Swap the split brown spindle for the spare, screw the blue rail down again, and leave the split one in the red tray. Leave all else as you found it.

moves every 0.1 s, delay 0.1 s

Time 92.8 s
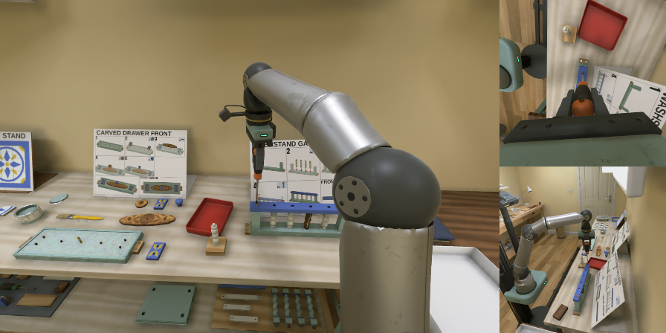C531 R505578378500600500470500595031e536537295

R500503501500444500500
R500503500500444500500
R500503500500445500500
R500503501500449500500
R500503501499467500500
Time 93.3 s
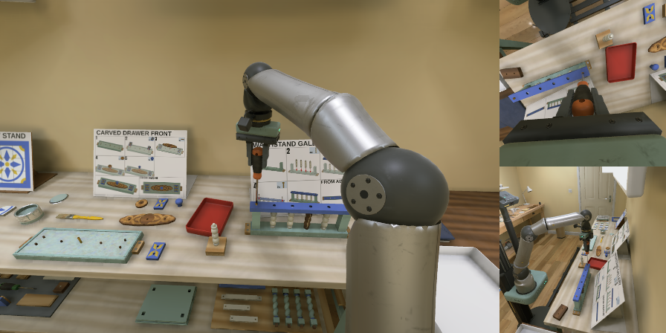C531 R505578378500600501402500522031e540538296

hold
hold
hold
R500497500500499500507
R501491500500501500500
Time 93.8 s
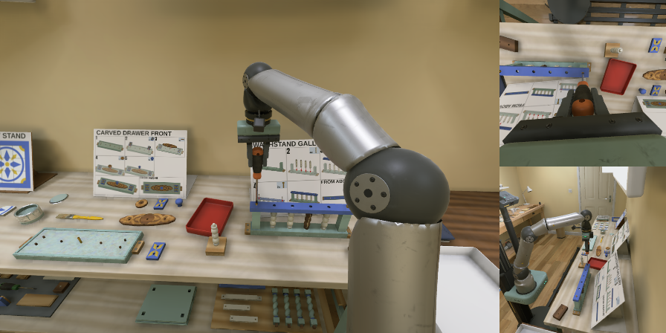C531 R505578378500600500400500493031e541538297

R503486497500513500500
R506485493500527500500
R513489488500539500500
R521494483500547500500
R527497480500551500500
